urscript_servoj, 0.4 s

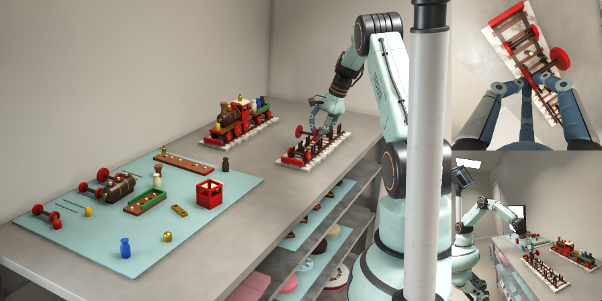R joints 59 45 73 27 54 -13, 378 -522 104, 30 2 -95, 47 -88 12, 6, tips 0 -6 147, 16 10 147, -7 4 147. Torso joints 286. Base. Camera -155 965 683, 48 -79 -39, -85 -53 1
servoj([1.0347, 0.7821, 1.2731, 0.4750, 0.9367, -0.2285])
rq_move(245)
set_thumb([0.000, -0.006, 0.147])
set_index([0.016, 0.010, 0.147])
set_middle([-0.007, 0.004, 0.147])
set_torso([0.286])
set_base([0.000, 0.000, 0.0000])

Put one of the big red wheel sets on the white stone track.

servoj([1.0291, 0.8081, 1.2671, 0.4705, 0.9192, -0.2275])
rq_move(255)
set_thumb([0.000, -0.001, 0.145])
set_index([0.010, 0.006, 0.144])
set_middle([-0.001, 0.001, 0.144])
set_base([0.000, 0.000, -0.0003])
